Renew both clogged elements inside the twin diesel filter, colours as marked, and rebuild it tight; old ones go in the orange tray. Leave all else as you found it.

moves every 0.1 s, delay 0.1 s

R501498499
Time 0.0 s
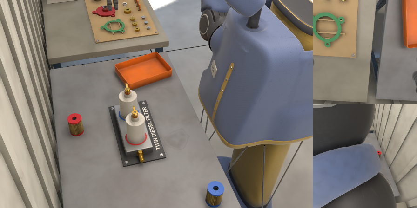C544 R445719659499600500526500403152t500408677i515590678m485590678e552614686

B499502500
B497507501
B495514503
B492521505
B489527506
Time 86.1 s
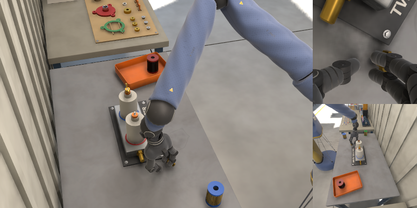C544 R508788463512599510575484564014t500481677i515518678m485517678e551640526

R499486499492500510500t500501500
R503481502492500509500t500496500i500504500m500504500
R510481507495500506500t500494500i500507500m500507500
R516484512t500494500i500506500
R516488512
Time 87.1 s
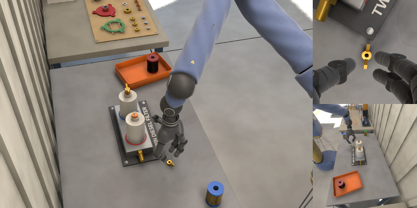C544 R514779468500600500576500565027t500475677i515524678m485524678e566641549

R502505501500502500500
R502512501500504500500
R502520501500503500500
R502523501500502500500
R502519500
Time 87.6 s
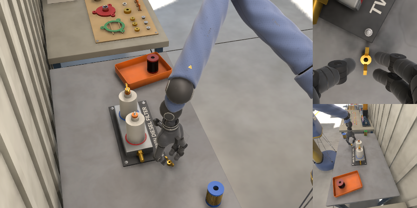C544 R514786469500600500579500561027t500474677i515524678m485524678e564643548

R501512500t500505500i500495500m500495500
R501506500t500506500
R502502500i500495500m500495500
Rt500506500i500494500m500495500
Rt500506500i500495500m500495500
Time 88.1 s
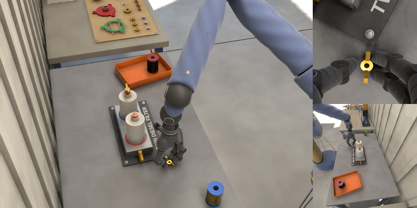C544 R514790469500600500579501561018t500479677i515519678m485519678e561646548

Rt500506500i500494500m500495500
Rt500506500i500494500m500494500
Rt500501499i500499499m500499499
Rt500507497i500496498m500496498
Rt500512494i500492496m500492496
Rt500516493i500489495m500489495
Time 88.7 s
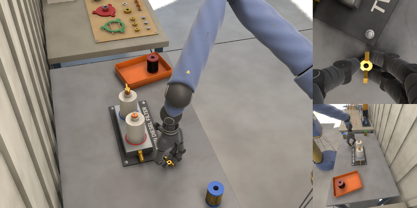C544 R514790469499600499579501561011t500482677i515515678m485515678e561646548

Rt500515494
R502499500m500490496
R502497500
R502495500
R501493500
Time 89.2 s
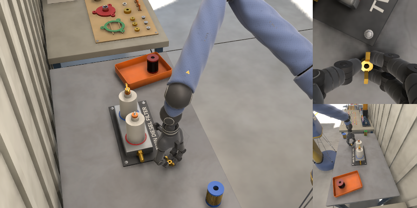C544 R514790469500600500579500561008t500484676i515514678m485514677e561646548

R501493500
R501493499
hold
hold
hold
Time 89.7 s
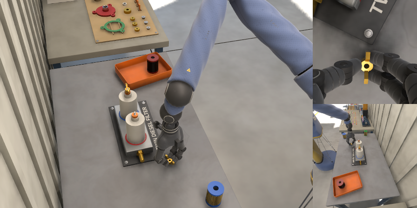C544 R514788469500600500579500561008t500484676i515514678m485514677e562645548

R501489500e503502505
R500479501
R496467504
R492459507500499500500
R487454509
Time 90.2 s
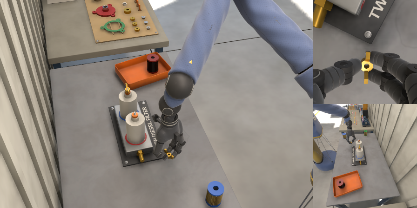C544 R513778470500600500579500561008t500484676i515514678m485514677e566643550

R484454512501498500500
R481454515501498500500
R479456516501498500500
R477458518501497500500
R475459518500497500500
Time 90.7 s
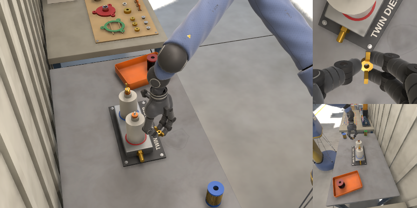C544 R501752479500600500576500565008t500484676i515514678m485514677e577631551

R474461519500497500500
R473465521501497500500
R472471521501497501500e498492489
R474480520500497501500
R480495517
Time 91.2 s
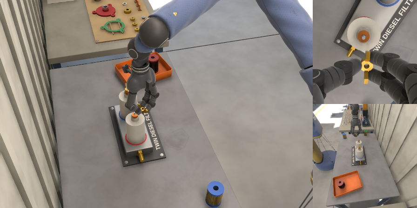C544 R487736490500600499573500569008t500484676i515514678m485514677e579625547

R486508512501499500500
R493515505
R498514501
R502508500
hold
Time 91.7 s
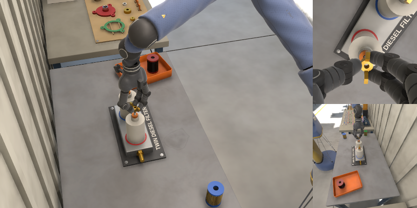C544 R481741495501600500572499570008t500484676i515514678m485514677e576627545

R502498499
hold
hold
R500500499
R500502498
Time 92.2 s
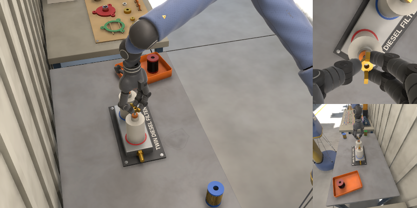C544 R481742495500600500572500570008t500484676i515514678m485514677e576627546

R500503498
R501503499
R501503499
R502503499
R502504499
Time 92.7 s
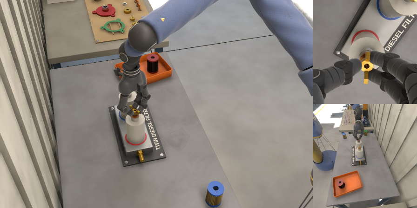C544 R481744494500600500572500570008t500484676i515514678m485514677e574628545

R501503499
R501501499
hold
hold
R502501499500514500500t500520491i500483493m500484493
R502501499500528500500t500524488i500480491m500480491
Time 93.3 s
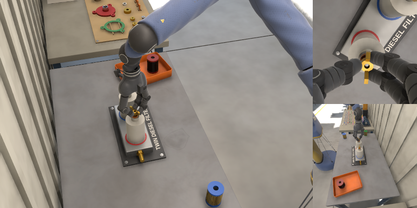C544 R481746494500600500572500570008t500484676i515514677m485514677e574629546

R502500499500534500500i500480491
R502500499500532500500t500518492i500485494m500485494
R502500498500520500500t500506498i500495499m500495499
R502500498500508500500t500499500i500501500m500501500
Rt500498500i500502500m500502500
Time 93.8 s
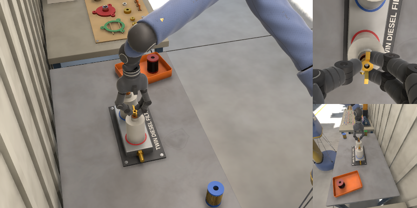C544 R481746494500600500597500526008t500484676i515514678m485514677e573633549

Rt500497500i500504500m500503500
Rt500496500i500505500m500504500
R502499499t500488500i500513500m500512500
Rt500490500i500514500
Ri500509500
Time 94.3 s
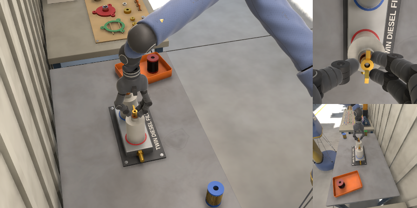C544 R481746494500600500597500525025t500475676i515523678m485523678e573633549

Rt500497500i500503500
R502498500t500496500i500502500m500504500
R503497503
R505495506
R506494507
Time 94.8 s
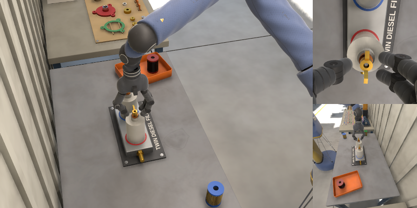C544 R481746495500600500597500525040t500468676i515531678m485530678e573633549

R506495508e505495501
R510496514e511491502
R516497520e515496511
R524498515e516503518
R529499504t500501500e514505517
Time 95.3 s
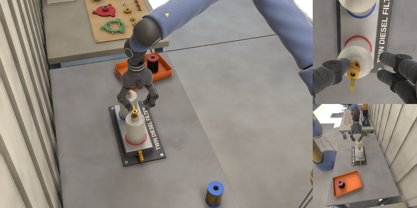C544 R486744501500600500597500525043t500466677i515531678m485531678e580630553

R526498489501500500500t500502500e507503508
R518498477t500503500
R504499470
R490499471t500502500
R478499483
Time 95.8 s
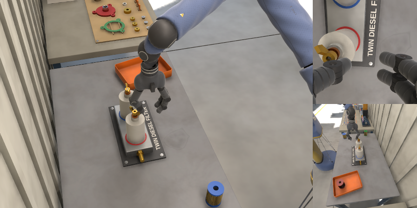C544 R495745493500600500597500525039t500469676i515531678m485531678e580629552

R473500496t500498500
R476499511t500497500
R484499523t500496500
R498498528
R512498526t500497500
